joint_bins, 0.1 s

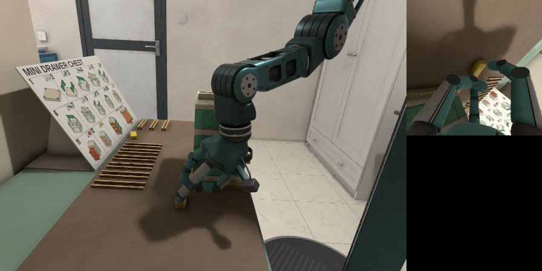R joints -76 26 53 4 -84 38, 236 461 43, 44 34 -83, 66 51 56, 46, tips 0 17 125, 33 19 153, -34 19 152. Torso joints 787. Base. Camera -42 783 345, 57 -73 -38, -77 -63 5

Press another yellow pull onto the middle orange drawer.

128 131 117 128 136 127 80 128 128 129 128 128 128 128 128 128 128 128 128 128
